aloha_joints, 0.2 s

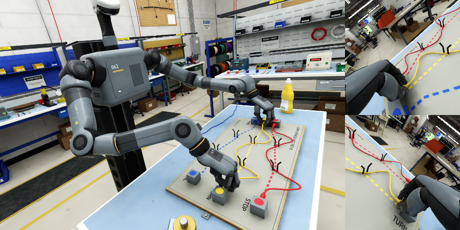R joints 27 27 -32 90 19 -65 34, 649 -148 42, 0 4 -100, 99 11 0, 4, tips 17 37 123, 24 57 125, 6 57 124, -14 43 56. L joints 26 49 -28 84 50 -51 11, 661 334 42, 1 -4 -100, -98 20 -1, 3, tips 17 -37 123, 24 -58 124, 6 -57 124, -14 -42 57. Torso joints 620. Base. Camera 829 -554 454, -61 72 -35, 79 59 -16
[0.446, 0.853, -0.486, 1.473, 0.871, -0.892, 0.198, 0.04, 0.017, -0.037, 0.123, 0.024, -0.058, 0.124, 0.006, -0.057, 0.124, -0.014, -0.042, 0.057, 0.466, 0.465, -0.562, 1.576, 0.331, -1.138, 0.593, 0.04, 0.017, 0.037, 0.123, 0.024, 0.057, 0.125, 0.006, 0.057, 0.124, -0.014, 0.043, 0.056, 0.620, 0.000, 0.000, 0.000]

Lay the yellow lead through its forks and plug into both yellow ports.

[0.436, 0.870, -0.474, 1.466, 0.890, -0.889, 0.175, 0.00, 0.022, -0.073, 0.104, 0.022, -0.038, 0.115, 0.006, -0.037, 0.111, -0.013, -0.042, 0.057, 0.456, 0.498, -0.565, 1.593, 0.346, -1.135, 0.596, 0.00, 0.023, 0.074, 0.102, 0.022, 0.035, 0.114, 0.006, 0.037, 0.113, -0.013, 0.043, 0.056, 0.619, 0.000, 0.000, 0.000]
